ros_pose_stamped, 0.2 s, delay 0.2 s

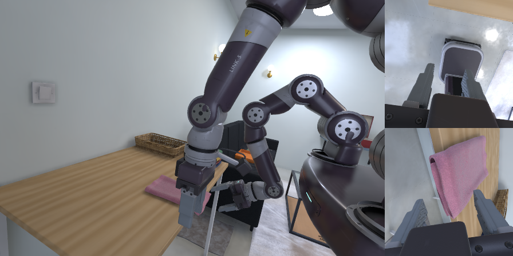R 390 -179 47, 84 2 -54, 54 0 84, 75. L 377 175 203, 0 0 -100, -1 -100 0, 46. Base. Camera 262 519 463, 37 -91 -19, -90 -40 14
right_pose: {position: {x: 0.3904, y: -0.1792, z: 0.0465}, orientation: {x: 0.619, y: 0.621, z: 0.346, w: 0.335}}
right_gripper: {position: 0.0754}
left_pose: {position: {x: 0.3769, y: 0.1751, z: 0.2034}, orientation: {x: 1.000, y: -0.005, z: 0.002, w: 0.000}}
left_gripper: {position: 0.0455}
base: {forward: 0.0000, left: 0.0000, turn_left: 0.000}

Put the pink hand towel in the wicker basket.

right_pose: {position: {x: 0.3827, y: -0.1802, z: 0.0261}, orientation: {x: 0.575, y: 0.579, z: 0.415, w: 0.403}}
left_pose: {position: {x: 0.3771, y: 0.1752, z: 0.2034}, orientation: {x: 1.000, y: -0.005, z: 0.002, w: 0.000}}
base: {forward: -0.0001, left: 0.0001, turn_left: 0.000}
